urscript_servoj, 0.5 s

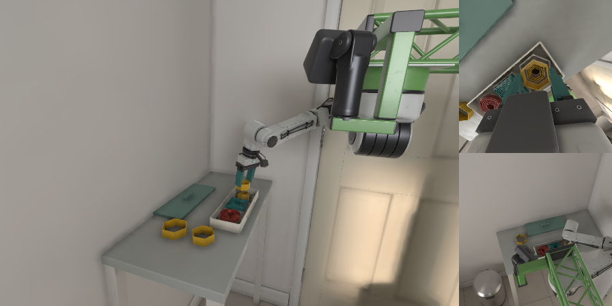R joints 86 96 -106 134 71 -71 80, 720 -222 84, 19 -10 -98, -47 -88 0, 54. Torso joints 354. Camera 509 640 434, 30 -92 -25, -95 -32 4
servoj([1.5066, 1.6833, -1.8569, 2.3363, 1.2337, -1.2430, 1.3891])
rq_move(107)
set_torso([0.354])

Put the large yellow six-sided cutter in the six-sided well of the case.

servoj([1.5118, 1.6559, -1.8847, 2.3542, 1.1882, -1.2486, 1.4417])
rq_move(115)
